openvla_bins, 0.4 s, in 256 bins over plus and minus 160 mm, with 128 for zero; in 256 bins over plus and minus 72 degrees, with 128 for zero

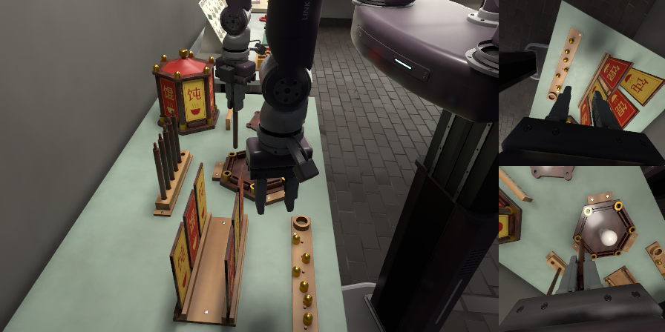R -38 -166 969, -2 81 59, 82 36 -45, 13. L 43 63 617, -2 81 59, -99 8 -14, 40. Base. Camera 646, 1 -81 -59

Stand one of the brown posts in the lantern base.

199 132 125 128 128 128 0 128 128 128 128 128 128 108 128 128 128
